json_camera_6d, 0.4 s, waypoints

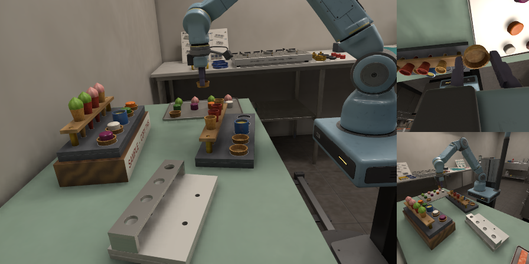R 13 -169 921, 7 93 36, 9 -37 92, 45. Base. Camera 1186, -8 -93 -37
{"arm": {"position": [0.013, -0.169, 0.921], "rotation": [-0.993, 0.035, 0.113, 0.092, -0.370, 0.924], "gripper": 0.045}, "base": [0.000, 0.000, 0.000]}

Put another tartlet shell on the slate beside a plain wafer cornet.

{"arm": {"position": [0.073, -0.156, 0.845], "rotation": [-0.986, 0.016, 0.167, 0.149, -0.372, 0.916], "gripper": 0.044}, "base": [0.000, 0.000, 0.000]}
